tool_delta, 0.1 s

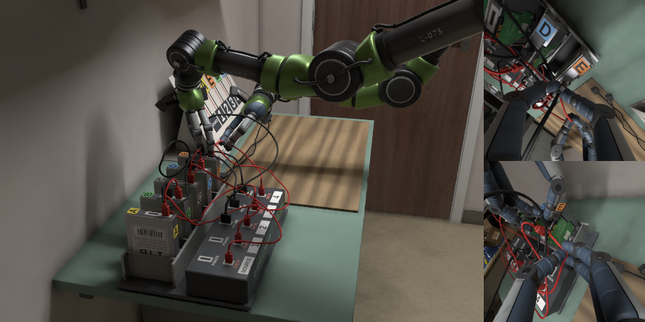R -42 522 1220, -61 57 -54, -33 44 84, 0, tips 0 -4 146, 12 4 147, -12 3 147. L -109 504 1170, 17 97 -15, -37 21 90, 13, tips 0 2 142, 12 -14 143, -12 -42 147. Base. Camera 690, -1 43 90, 100 2 0

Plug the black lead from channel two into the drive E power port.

R500500500t500513494i500488495m500489495 L500501502500500499487t500491495i500513495m500500500 B500500500
